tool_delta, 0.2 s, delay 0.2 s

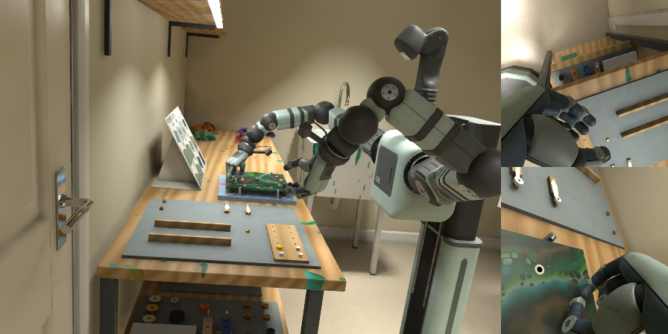R -19 449 1559, -2 100 -1, -70 -3 -72, 2, tips 15 27 90, 16 47 91, 5 38 53, -9 36 48. L 102 232 873, -61 24 76, -15 -97 19, 25, tips 12 -21 105, 18 -58 106, 4 -58 106, -10 -58 102. Base. Camera 500, 2 24 97, 100 -9 0

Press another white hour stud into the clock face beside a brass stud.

R501499507501501500498t503523486i505479483m500500500r500500499 L501500501500500500501t500500500i500500500m500500500 B500500500
